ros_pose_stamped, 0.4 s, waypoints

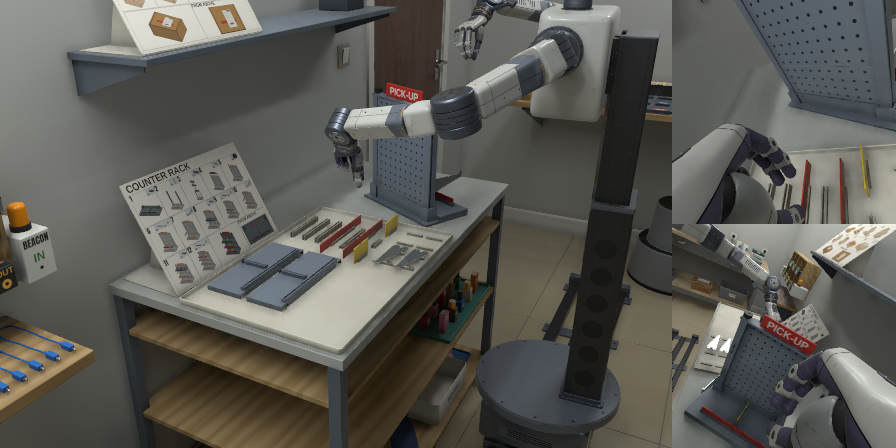R 384 -242 447, -10 32 -94, 41 87 25, 13, tips 15 33 124, 24 61 125, 7 61 125, -10 40 66, -22 39 59. L 528 332 189, -10 -12 -99, -43 90 -6, 26, tips 15 -26 124, 24 -67 125, 6 -68 126, -10 -40 66, -21 -39 60. Base. Camera -154 1864 791, 40 -82 -40, -90 -43 -2
right_pose: {position: {x: 0.3837, y: -0.2416, z: 0.4467}, orientation: {x: -0.202, y: -0.965, z: -0.149, w: 0.081}}
right_gripper: {position: 0.0130}
right_thumb: {thumb_x: 0.0150, thumb_y: 0.0329, thumb_z: 0.1242}
right_index: {index_x: 0.0236, index_y: 0.0611, index_z: 0.1248}
right_middle: {middle_x: 0.0068, middle_y: 0.0608, middle_z: 0.1252}
right_ring: {ring_x: -0.0098, ring_y: 0.0399, ring_z: 0.0657}
right_little: {little_x: -0.0216, little_y: 0.0393, little_z: 0.0595}
left_pose: {position: {x: 0.5285, y: 0.3324, z: 0.1895}, orientation: {x: 0.217, y: -0.973, z: 0.046, w: 0.064}}
left_gripper: {position: 0.0259}
left_thumb: {thumb_x: 0.0151, thumb_y: -0.0264, thumb_z: 0.1245}
left_index: {index_x: 0.0236, index_y: -0.0671, index_z: 0.1252}
left_middle: {middle_x: 0.0064, middle_y: -0.0676, middle_z: 0.1256}
left_ring: {ring_x: -0.0097, ring_y: -0.0401, ring_z: 0.0663}
left_little: {little_x: -0.0212, little_y: -0.0393, little_z: 0.0597}
base: {forward: 0.0000, left: 0.0000, turn_left: 0.000}

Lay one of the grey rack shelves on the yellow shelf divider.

right_pose: {position: {x: 0.3839, y: -0.2411, z: 0.4464}, orientation: {x: -0.202, y: -0.965, z: -0.148, w: 0.081}}
right_gripper: {position: 0.0137}
right_thumb: {thumb_x: 0.0146, thumb_y: 0.0322, thumb_z: 0.1243}
right_index: {index_x: 0.0235, index_y: 0.0610, index_z: 0.1248}
right_middle: {middle_x: 0.0068, middle_y: 0.0611, middle_z: 0.1252}
right_ring: {ring_x: -0.0099, ring_y: 0.0399, ring_z: 0.0658}
right_little: {little_x: -0.0210, little_y: 0.0387, little_z: 0.0586}
left_pose: {position: {x: 0.5286, y: 0.3328, z: 0.1894}, orientation: {x: 0.217, y: -0.973, z: 0.047, w: 0.064}}
left_gripper: {position: 0.0262}
left_thumb: {thumb_x: 0.0152, thumb_y: -0.0265, thumb_z: 0.1246}
left_index: {index_x: 0.0236, index_y: -0.0672, index_z: 0.1259}
left_middle: {middle_x: 0.0064, middle_y: -0.0671, middle_z: 0.1251}
left_ring: {ring_x: -0.0098, ring_y: -0.0403, ring_z: 0.0664}
left_little: {little_x: -0.0206, little_y: -0.0394, little_z: 0.0593}
base: {forward: 0.0081, left: 0.1071, turn_left: -0.079}
